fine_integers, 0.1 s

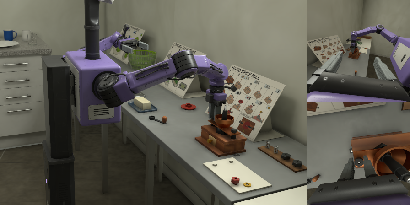R 583 -149 110, 0 0 -100, 14 -99 0, 30. L 371 323 344, 31 -95 -7, -95 -30 -7, 94. Base. Camera -345 -1723 784, 35 88 -32, 93 -36 3
58312,-14922,11001,31334,2142,-32,2960,37063,32284,34403,14720,-11451,14417,9400,0,0,0

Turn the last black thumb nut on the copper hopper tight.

58356,-15033,11003,29028,11971,-29,2960,37065,32260,34408,14720,-11453,14419,9400,-1,3,2
